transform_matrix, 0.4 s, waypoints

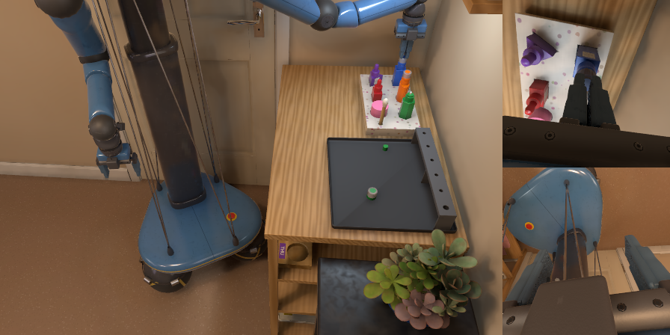R 147 -226 806, -14 2 -99, -35 -94 3, 94. L 202 822 980, 0 0 -100, 49 87 0, 8. Base. Camera 1224 -178 1821, -65 25 -72, 40 92 -5
right matrix: 0.928 -0.347 -0.137 0.147 -0.348 -0.937 0.022 -0.226 -0.136 0.027 -0.990 0.806; gripper: 0.094
left matrix: -0.871 0.491 -0.001 0.202 0.491 0.871 0.005 0.822 0.003 0.004 -1.000 0.980; gripper: 0.008
base: 0.000 0.000 0.000

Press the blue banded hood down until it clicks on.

right matrix: 0.928 -0.347 -0.138 0.148 -0.348 -0.937 0.021 -0.225 -0.136 0.029 -0.990 0.807
left matrix: -0.869 0.495 -0.001 0.203 0.495 0.869 0.002 0.821 0.002 0.002 -1.000 0.986; gripper: 0.009
